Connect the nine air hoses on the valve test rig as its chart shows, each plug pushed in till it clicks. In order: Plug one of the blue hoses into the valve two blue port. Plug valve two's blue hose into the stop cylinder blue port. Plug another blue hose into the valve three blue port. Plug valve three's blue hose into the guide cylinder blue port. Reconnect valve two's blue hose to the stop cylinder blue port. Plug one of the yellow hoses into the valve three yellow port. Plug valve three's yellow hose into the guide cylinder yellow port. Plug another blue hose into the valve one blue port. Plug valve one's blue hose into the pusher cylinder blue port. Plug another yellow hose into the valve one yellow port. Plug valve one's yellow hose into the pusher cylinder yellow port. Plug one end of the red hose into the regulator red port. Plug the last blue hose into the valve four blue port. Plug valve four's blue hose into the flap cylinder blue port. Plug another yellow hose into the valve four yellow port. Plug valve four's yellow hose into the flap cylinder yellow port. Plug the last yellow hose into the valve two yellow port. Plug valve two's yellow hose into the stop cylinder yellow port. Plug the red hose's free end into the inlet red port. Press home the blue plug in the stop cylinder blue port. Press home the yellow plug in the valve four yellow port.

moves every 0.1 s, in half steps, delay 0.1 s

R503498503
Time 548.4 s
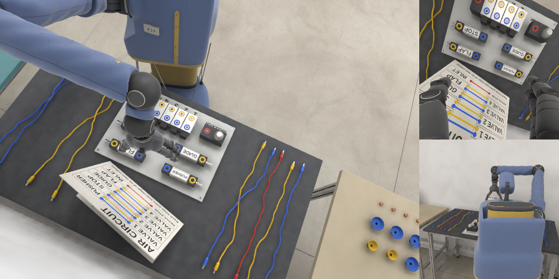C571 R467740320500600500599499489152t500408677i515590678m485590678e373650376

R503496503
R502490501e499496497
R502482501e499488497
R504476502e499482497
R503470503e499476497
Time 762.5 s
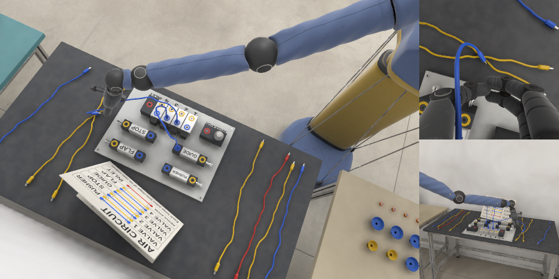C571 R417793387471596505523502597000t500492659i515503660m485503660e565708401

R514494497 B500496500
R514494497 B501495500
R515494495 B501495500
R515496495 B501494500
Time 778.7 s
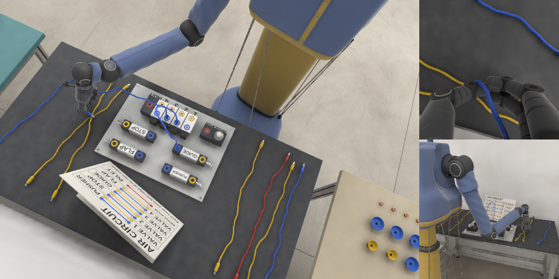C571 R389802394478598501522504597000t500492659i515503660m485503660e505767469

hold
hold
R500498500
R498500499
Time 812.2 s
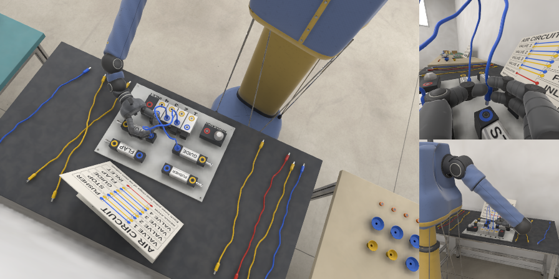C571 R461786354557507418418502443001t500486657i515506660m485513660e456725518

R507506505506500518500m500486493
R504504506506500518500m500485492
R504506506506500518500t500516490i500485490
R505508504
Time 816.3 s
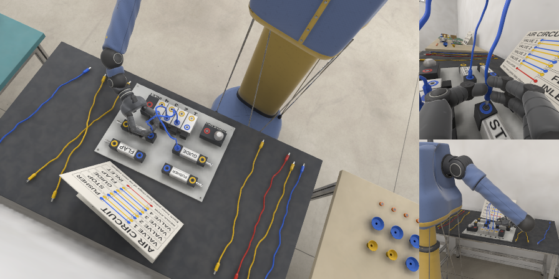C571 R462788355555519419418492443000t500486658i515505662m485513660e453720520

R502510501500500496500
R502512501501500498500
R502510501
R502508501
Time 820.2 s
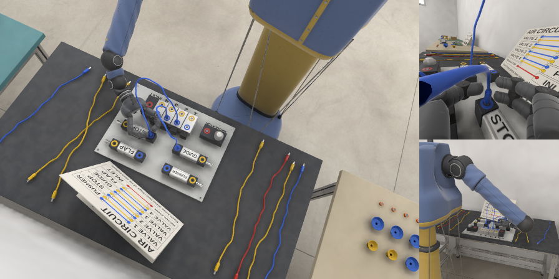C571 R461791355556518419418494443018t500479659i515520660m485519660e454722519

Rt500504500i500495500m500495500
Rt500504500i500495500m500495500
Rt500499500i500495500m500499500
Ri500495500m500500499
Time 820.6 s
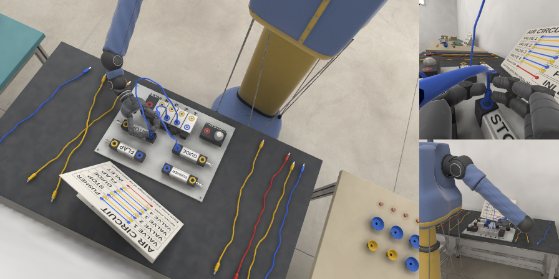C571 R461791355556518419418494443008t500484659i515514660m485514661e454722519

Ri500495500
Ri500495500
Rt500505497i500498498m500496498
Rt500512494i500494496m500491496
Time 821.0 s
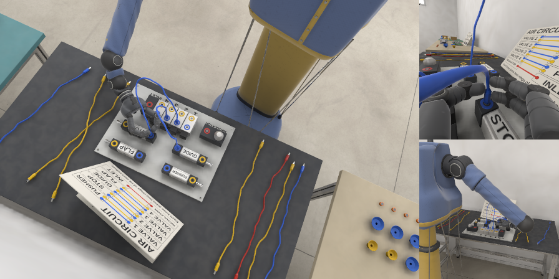C571 R461791355556518419418494443007t500482659i515508660m485515660e454722519

hold
Rt500508497i500496498m500493498
Rt500507496i500496498m500492497
Rt500508496i500495498
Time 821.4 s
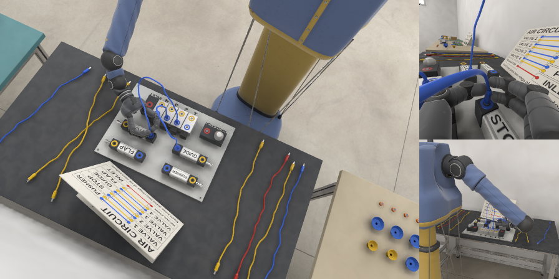C571 R461791355556518419418494443003t500485658i515508659m485514660e454722519

Rm500491496
Rt500509495i500494497
hold
Rt500510495m500490496
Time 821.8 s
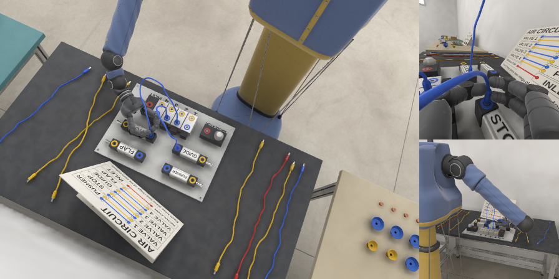C571 R461791355556518419418494443003t500485658i515507659m485514660e454722519

R503504499i500494497
R503514499t500511494
R504518502t500512493i500492495m500488494
R504522502t500514492i500491495m500487494
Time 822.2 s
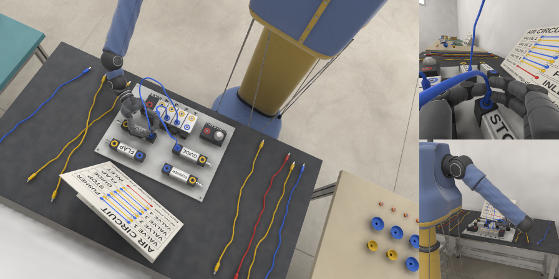C571 R461791355556518419418493443002t500486658i515507659m485513660e454722518

R504522502t500515491i500490494m500485493
R504522502t500516490i500489493m500484492
R504522502
Ri500489494
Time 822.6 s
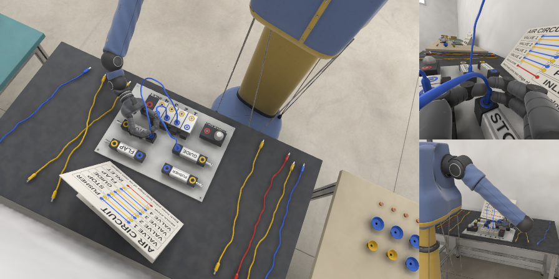C571 R461792355556518419418493443001t500486657i515506658m485513660e454723518

R504516502
R504510502
R504506502
R504500502
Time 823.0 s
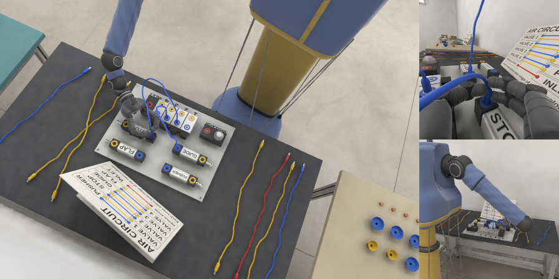C571 R461792355556519419418494443001t500486657i515506658m485513660e454723518

hold
R504500502
hold
hold
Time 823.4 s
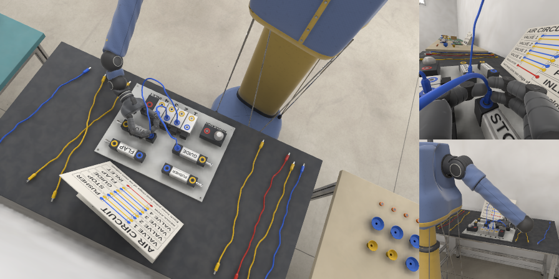C571 R461792355556518419418494443001t500486657i515506658m485513660e454722519

Rt500515491i500491494m500485493
Rt500508495i500498497m500492496
Rt500498500i500509501m500502499
Rt500493501i500514501m500506500
Rt500492501i500513501m500507500
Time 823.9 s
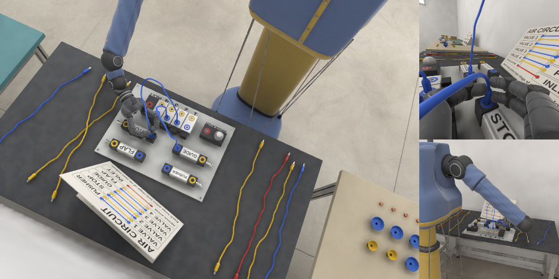C571 R461792355556518419418494443009t500483658i515513659m485516659e454723519

Rt500493502
Rt500497501i500503501m500502501
Rt500500501
R502494501t500501499i500499500
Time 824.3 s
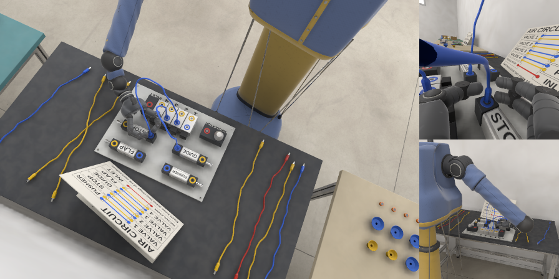C571 R461792355556518419418494443021t500477659i515521660m485521660e454723519

R502492501
R502490501
hold
hold
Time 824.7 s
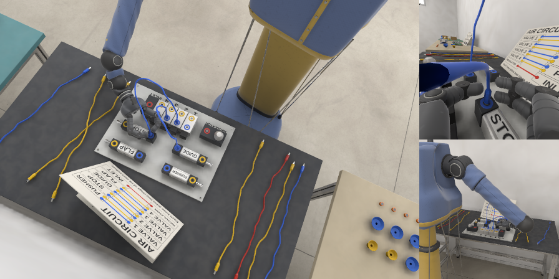C571 R461791355556518419418494443020t500478658i515520660m485520661e454722519

Rt500502500i500498500m500497499
Rt500504500i500495500m500494499
Rt500504500
Rt500504500i500495500m500495500
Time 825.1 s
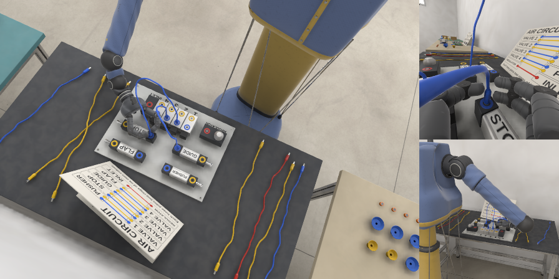C571 R461791355556518419418494443012t500481658i515517660m485516660e454722519

Rt500503500i500495500m500496500
Rt500503500i500495500m500495500
Rt500498500i500495500m500501500
Ri500495500
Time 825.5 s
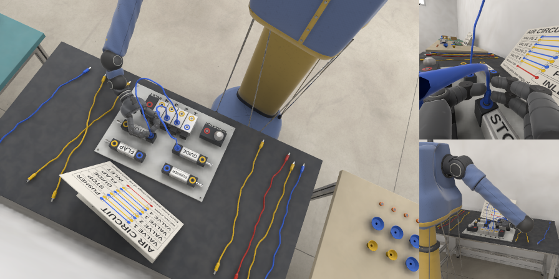C571 R461791355556518419418494443007t500483659i515511660m485514661e454722519

Ri500495500
Ri500495500
Ri500495500
Rt500503499i500499499m500498499
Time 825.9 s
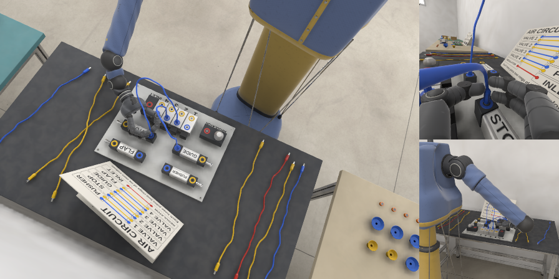C571 R461791355556518419418494443007t500481659i515506661m485515660e454722519

Rt500511495i500494495m500492496
Rt500515493i500491494m500489495
Rt500510495i500492496m500493497
Rt500507497i500494498m500494498
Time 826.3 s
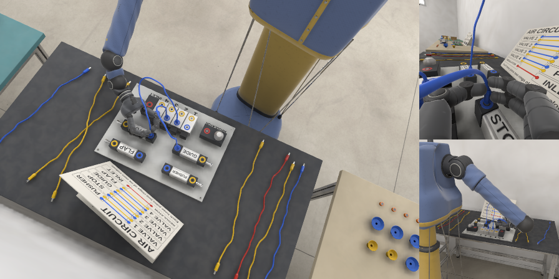C571 R461791355556518419418494443002t500485658i515505659m485513659e454722519

Ri500494497
Rt500508496m500493497
Ri500493496
Rt500509495m500492497
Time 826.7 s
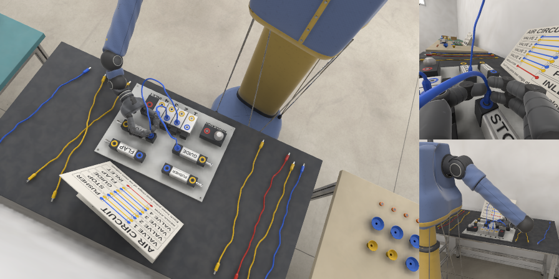C571 R461791355556518419418494443002t500485658i515505660m485513659e454722519

Ri500492496
R504502500t500510495
R504508500m500491496
R504514500t500511494i500491495
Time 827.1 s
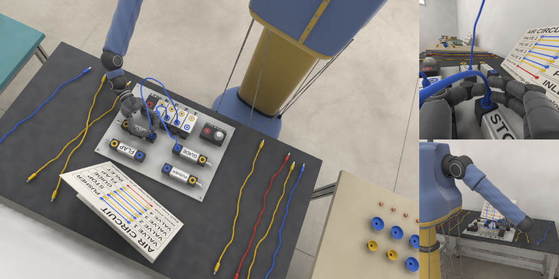C571 R461791355556518419418494443001t500485658i515505660m485513660e454722519

R504516502t500513493i500490494m500489495
R502518501t500515492i500488493m500488494
Rt500516490i500487492m500486493
R504510500t500517489i500486491m500485492
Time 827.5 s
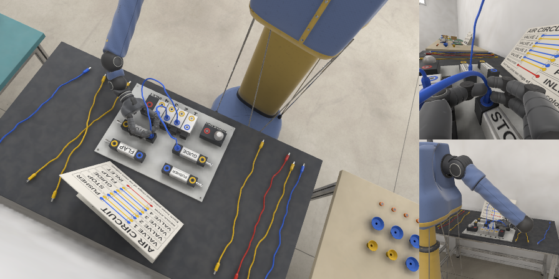C571 R461792355556518419418494443000t500486658i515505660m485512660e454723518

R504510502
R504504502
R504498502e496494498
R504494502
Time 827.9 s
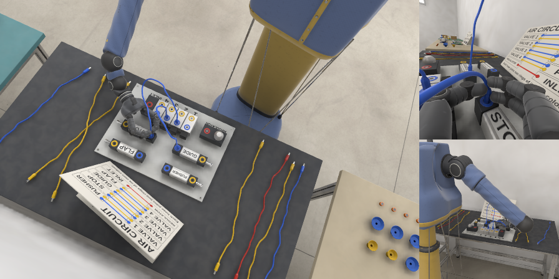C571 R461792355556518419418494443000t500486658i515504659m485512659e454722518

R504490502
R504488502
hold
hold
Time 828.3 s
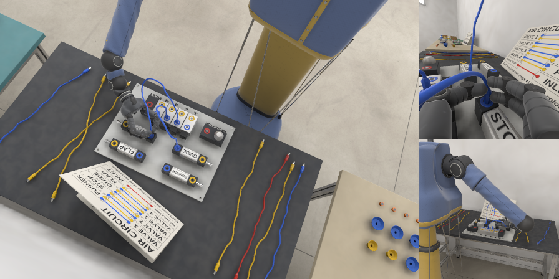C571 R461792355556518419418494443000t500486658i515504659m485512660e454722519

hold
R504498500
R503502499
hold
R504500502t500516490i500487492
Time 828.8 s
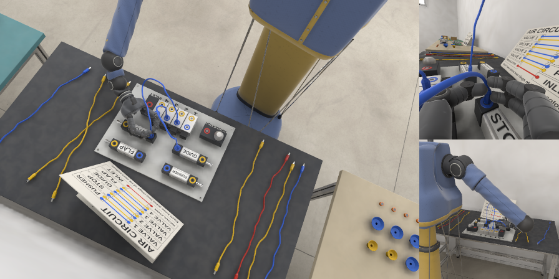C571 R461792355556518419418494443000t500486658i515504660m485512659e454722518

Rt500511493i500494495m500491495
Rt500499498i500507499m500502499
Rt500491500i500517500m500509500
Rt500490502i500518501m500510501
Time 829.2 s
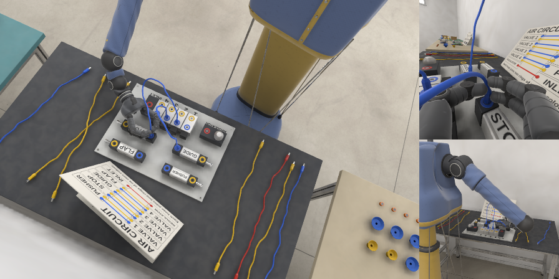C571 R461792355556518419418494443004t500485657i515508659m485514659e454722519

Rt500490502i500514501m500509501
Rt500496501i500505501m500504501
Rt500499500m500501500
R501496503i500500499
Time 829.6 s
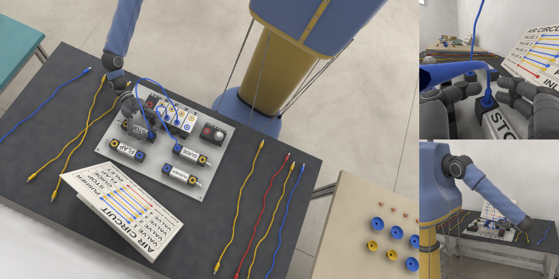C571 R461792355556518419418494443026t500475659i515524660m485523660e454722518

R497490507i500500499
R489484517
R473480528i500500501
R458478537
